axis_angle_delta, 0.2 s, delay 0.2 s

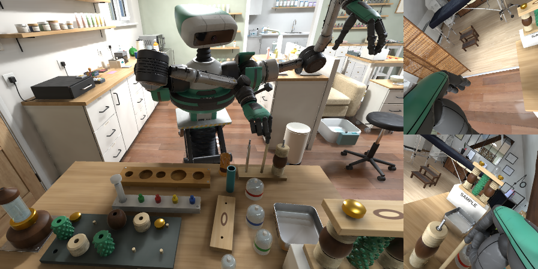R 417 148 162, 34 13 -93, 93 5 35, 0, tips 21 45 81, 16 55 126, 6 43 74, -10 40 66, -23 38 60. L 342 447 431, 0 0 -100, -95 -30 0, 96, tips 15 12 123, 21 -106 124, 4 -106 125, -13 -107 122, -28 -104 102. Base. Camera 949 -157 530, -85 13 -51, 17 99 -2

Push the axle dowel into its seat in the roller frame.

right position: -0.5 0.0 -0.8; rotation: -0.46 0.87 0.17 0.9; thumb: 0.0 0.0 0.0; index: 0.2 -1.2 -0.4; middle: 0.0 0.0 0.0; ring: 0.0 -0.1 0.0; little: 0.0 0.0 0.0
left position: 0.1 0.0 0.0
base: 0.0 0.0 0.0
